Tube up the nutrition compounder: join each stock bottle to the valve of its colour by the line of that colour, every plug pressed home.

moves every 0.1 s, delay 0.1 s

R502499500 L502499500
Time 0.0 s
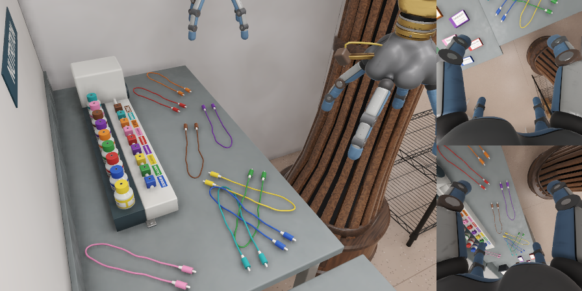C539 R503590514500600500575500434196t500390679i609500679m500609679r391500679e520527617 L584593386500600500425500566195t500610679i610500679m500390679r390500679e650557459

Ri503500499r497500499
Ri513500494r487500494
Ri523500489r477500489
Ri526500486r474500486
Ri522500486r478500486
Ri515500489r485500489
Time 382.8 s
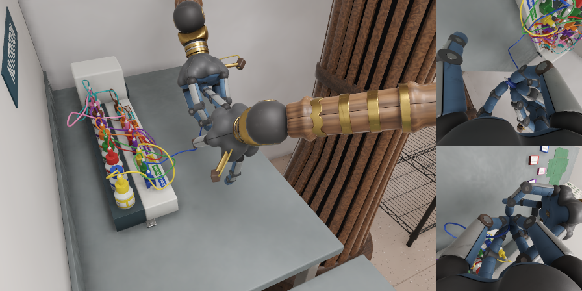C539 R502622424523574437451453427001t500489678i510500679m500510679r490501679e484544570 L503629421467564569410500457015t500518661i617500677m502484660r371500671e618539348

R501499501 Li519500488m499497502r489500491
Li514500489r488500490
Rt500515490i475500483m500477484r524499484 Li510500492r479500482
Rt500517489i472500481m500474482r526499482 Li506500495r482500484
Rt500519488i469500479m500472480r529499480 L501499501i504500497r479500481
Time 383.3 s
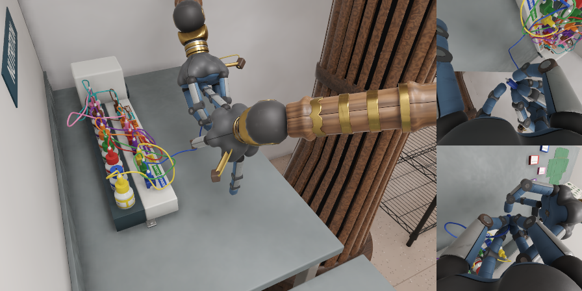C539 R501621424523574437451453426001t500489678i510500679m500510679r490501679e484544570 L503629421467565569410500457025t500523662i642500661m501478662r366500668e618539348

L502499500r483500484
L503501496r485500486
L506503490r485500486
L512503478499500500500e511499499
L517502467496500498500r490500490e512491493
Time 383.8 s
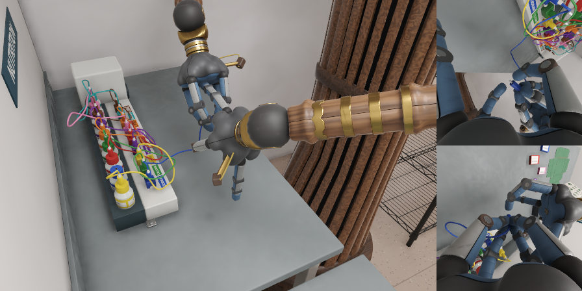C539 R501621424523575437451453426001t500489678i510500679m500510679r490501679e484544570 L504631418467565568410500457025t500523662i646500657m501478662r355500657e619539348

Rt500513492i477500485m500479486r522499486 L522501457492500496500r498500498e510480485
Ri478500486r521499487 L524500452489500495500r503500503e508473480
L520498458490500495500r504500504
L515499471493500496500
L508499485496501498500
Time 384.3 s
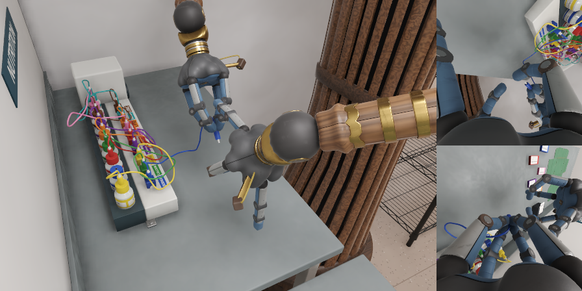C539 R502622424523574437451453427001t500489678i510500679m500510679r490501679e484544570 L515632396471576558410500456025t500523662i646500657m501478662r351500655e626528340

L503499495498501499500
hold
hold
hold
hold
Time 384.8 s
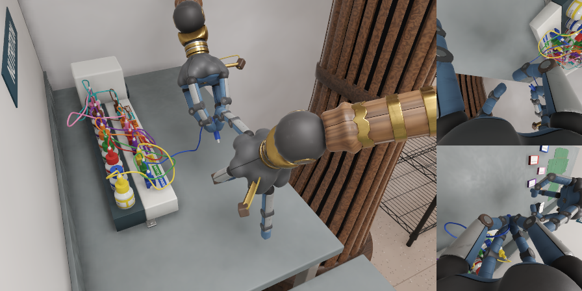C539 R502622424523574437451453427001t500489678i510500679m500510679r490501679e484544570 L517632392474579555410500457025t500523662i646500657m501478662r354500657e626525338

R492498499503500501500 L503495499496495498500
R483497497506499503500 L506490497493490496500e500480489
R476496495508499504500 L507486496491487494500e506485492
R472496494509499504500 L508485496490485492500e512498500
R470495494509499505500 L508484495489484491500e515509506
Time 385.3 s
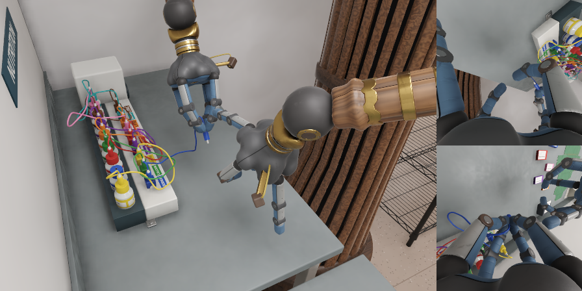C539 R493621423521580444454458422001t500489678i510500679m500510679r490501679e479540565 L519628389472586542417501444025t500523662i646500657m501478662r354500657e628519335

R468494494510498505500i477500485r522499486 L508482494488483490500e514519512
R462494493512498506500i477500486r521499486e472472461 L509480493487479487500e503518510
R454493490514498507500i477500485r522499486e471467454 L510477491486475484500e487507502
R448494487516498508500t500514491i476500484m500478485r522499485e475466445 L510477490487475483500
R442496484519498509500e480466434 L508479491489478483500
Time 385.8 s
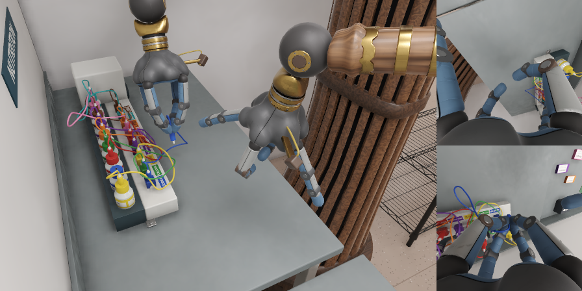C539 R472619418513593465460472412001t500489678i510500679m500510679r490501679e465527547 L525617384483598512446501416025t500523662i646500657m501478662r354500657e632525338

R442500482519498510500t500517489i472500481m500474482r526499482e489471429 L507483493491482486500
R447507480516498509500t500519487i470500478m500471479r529499479e499480429 L506490497495489491500
R455513482512498507500e508489436 L504495499498496495500
R469515487507499505500t500518488e512498452 L503498501
R482514494503500503500
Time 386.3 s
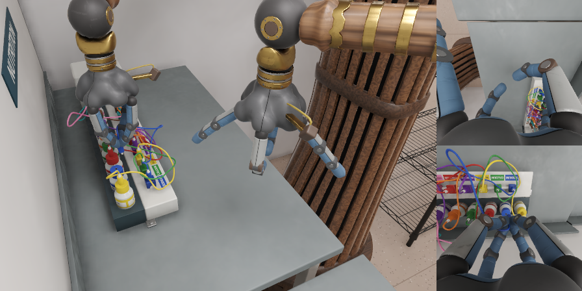C539 R443622408502600493467494406001t500489678i510500679m500509679r490501679e461514512 L528612380500600500467500406025t500523662i646500657m501478662r354500657e622524337

R492510500501500502500 L501499503500500500500
R497505503i470500479m500472480r528499480
Rt500516490i473500482m500475483r525499483
Rt500513492i478500486m500479486r521499486
hold
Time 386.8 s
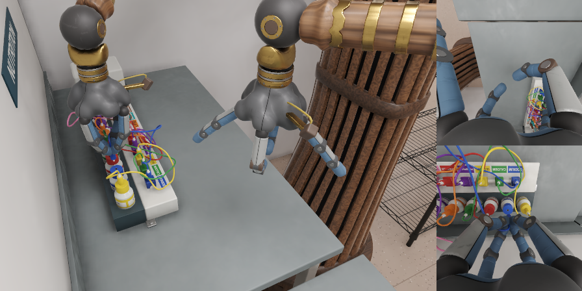C539 R439626407500600495467495406001t500489678i510500679m500510679r490501679e464515504 L528612380500600500467500406025t500523662i646500657m501478662r354500657e622523337

hold
R501502502
R501506503 L501499502
R501510503
R500511503
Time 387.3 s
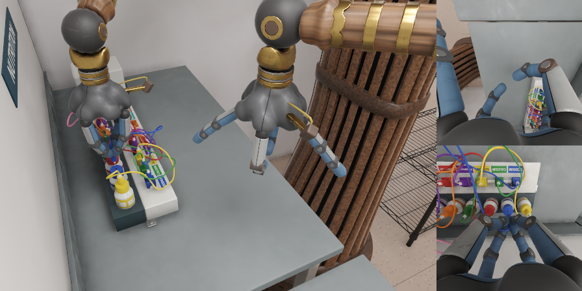C539 R439628407500600495467495406001t500489678i510500679m500510679r490501679e465516504 L528612380500600500467500406025t500523662i646500657m501478662r354500657e622523337

R500511502
R501509502
R502507501
R501505502
R501504502
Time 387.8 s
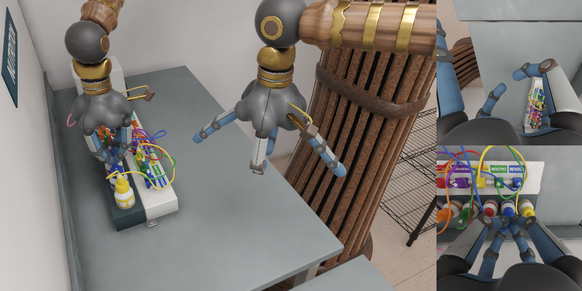C539 R439634407500600495467495406001t500489678i510500679m500510679r490501679e467519503 L528612380500600500466500406025t500523662i646500657m501478662r354500657e622523337

R501504502t500515491i475500484m500477484r524499484
R501504502t500517489i472500481m500474482r526499482
Rt500518488i470500479m500471480r529499480
hold
R501503502
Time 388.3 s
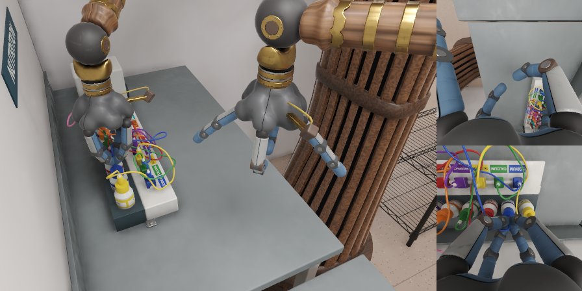C539 R439634407499600495467495406001t500489678i510500679m500509679r490501679e468520502 L528612380500600500466500406025t500523662i646500657m501478662r354500657e622523337

Rm500472479
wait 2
R501504503
R501506503
R501509503
R501511503
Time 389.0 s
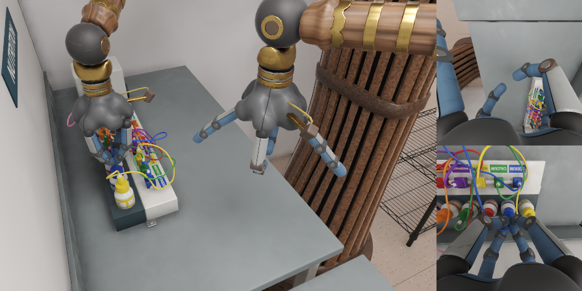C539 R439635407499600495467495406001t500489678i510500679m500509679r490501679e468520502 L528612380500600500466500406025t500523662i646500657m501478662r354500657e622523337

R501509503
R501511504
hold
R501511503
hold
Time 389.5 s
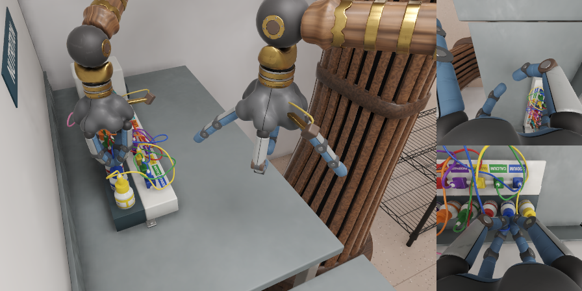C539 R439636407499600494467494406000t500489678i510501679m500510679r491501678e469521501 L528612380500600500467500406025t500523662i646500657m501478662r354500657e621523337

hold
hold
R501510504
R501508504m500472480r528499480
R501505504t500511492i480499486m500481486r519499486e501500496
R501503504t500497498i499499496m500500496r500499496
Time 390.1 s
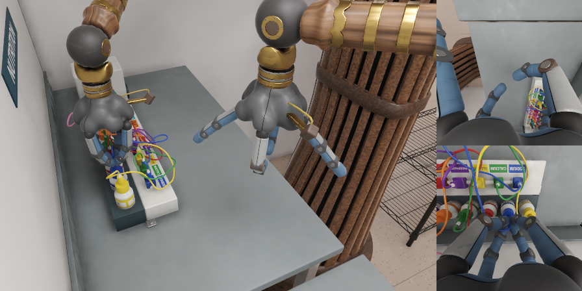C539 R439636407499600495467495406001t500489678i510501679m500510679r491501678e468521502 L528612380500600500466500406025t500523662i646500657m501478662r354500657e621523337

R501501503t500488501i512500500m500513500r487499500
R501497503t500487502i515500501m500515501r485499501
R502487504t500487503i516500502m500515503r485499503
R502478505500502500500i507500501m500506501r494500501
R504473512498508499500r499500501
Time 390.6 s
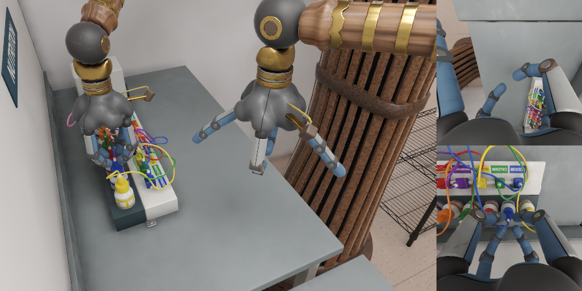C539 R439633408499600495466495406030t500475679i524500678m500524679r475500679e467519503 L528612380500600500466500406025t500523662i646500657m501478662r354500657e622523337

R507472521497516497500t500501500i499500500m500499500e486492532
R510478532495526495500t500503499e488499548
R513485540493534494500i499500500e494509561
R515491545491538494500e502517569
R516493545491538495500e511522570
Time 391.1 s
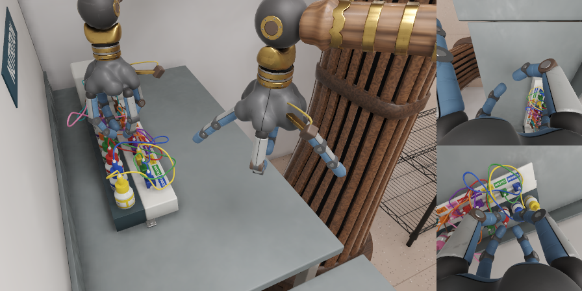C539 R444621422501599485429491431029t500476679i524500679m500524679r476500679e460517527 L528612380500600500466500406025t500523662i646500657m501478662r354500657e622523337

R517494544490538496500e519526568
R517495542490537498500e527529564
R517496541491536499500e534531559
R517496540491535500500e541534552
R516495538492535502500e548535546
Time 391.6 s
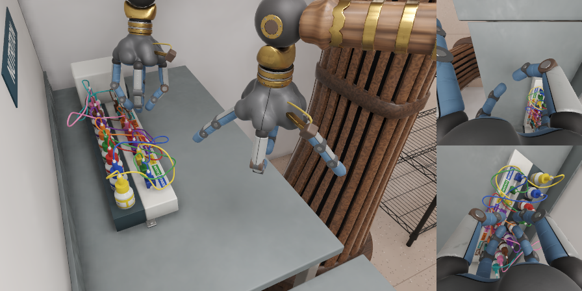C539 R452618445489595470401487495028t500476679i524500679m500524679r476500679e472531565 L528612380500600500467500406025t500523662i646500657m501478662r354500657e622523337

R516495538492534503500e553536538
R516496538493534504500e557535531
R517496538494535505500e559534523
R515496533495532506500e552528514
R512497526497525505500e539520506
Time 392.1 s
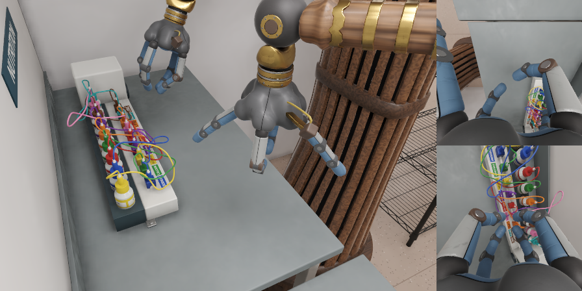C539 R459615465463588471420485558028t500476679i524500679m500524679r476500679e502550587 L528611380500600500466500406025t500523662i646500657m501478662r354500657e622523337

R508499517499517503500e523513501
R504501508500508502500
hold
hold
R501500502
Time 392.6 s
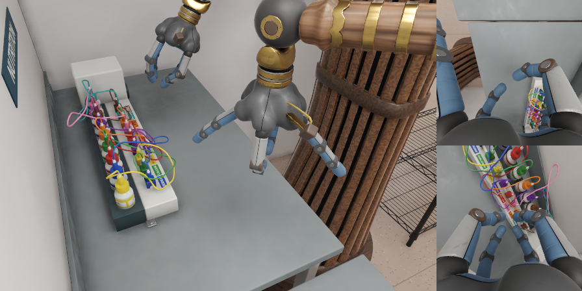C539 R461614471453585478435484574028t500476679i524500679m500524679r476500679e514556590 L528612380500600500467500406025t500523662i646500657m501478662r354500657e621523337

hold
hold
hold
hold
hold
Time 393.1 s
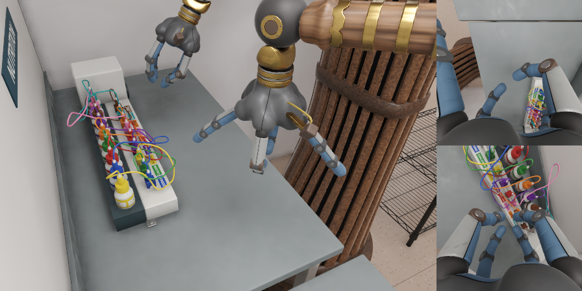C539 R461614472453586478434483574028t500476679i524500679m500524679r476500679e514556590 L528612380500600500466500406025t500523662i646500657m501478662r354500657e621523337

hold
hold
hold
hold
hold
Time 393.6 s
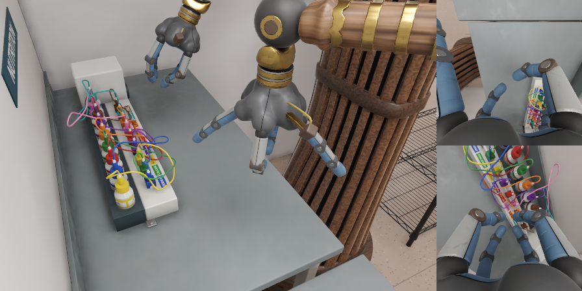C539 R461614472453586478434483574028t500476679i524500679m500524679r476500679e514556590 L528612380500600500466500406025t500523662i646500657m501478662r354500657e621523337

hold
hold
hold
hold
hold
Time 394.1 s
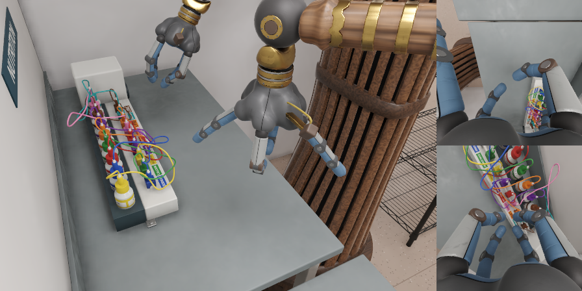C539 R461614472453586478434483574028t500476679i524500679m500524679r476500679e514556590 L528612380500600500466500406025t500523662i646500657m501478662r354500657e621523337

done
